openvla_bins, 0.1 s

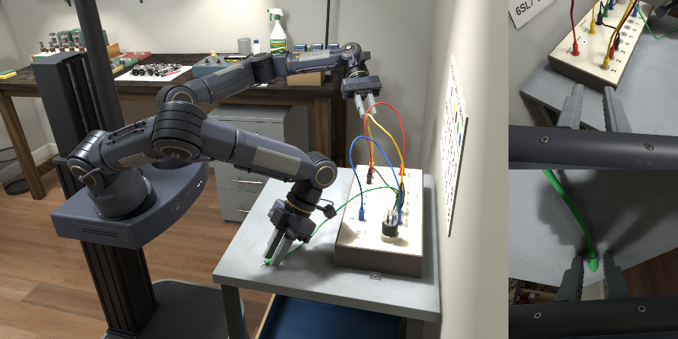R 41 198 983, -43 88 18, 45 38 -80, 22. L 334 -166 1275, 10 87 -49, -99 10 -3, 22. Base. Camera 1492, -9 -88 -47

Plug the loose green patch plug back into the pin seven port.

128 128 128 128 128 128 0 128 128 128 128 128 128 52 128 128 128
